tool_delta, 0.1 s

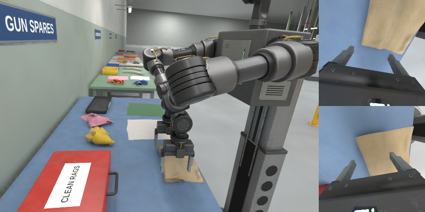R 74 489 864, 0 100 0, 99 0 12, 100. L 101 483 668, 0 100 0, 99 0 13, 100. Base. Camera 1351, 2 32 95, 100 -7 0

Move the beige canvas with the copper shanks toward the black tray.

R525500504500500500500 L514498510500500500500 B500500500
